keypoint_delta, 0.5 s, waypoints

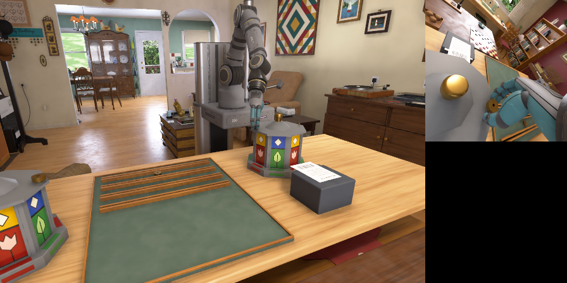R 146 218 833, 0 100 1, -32 1 -95, 31, tips 13 17 104, 20 61 105, 6 61 105. Base. Camera 381, -1 32 95, 100 2 0

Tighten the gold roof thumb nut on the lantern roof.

R501499500471501495526501502t500500500i500500500m500500500 B500500500
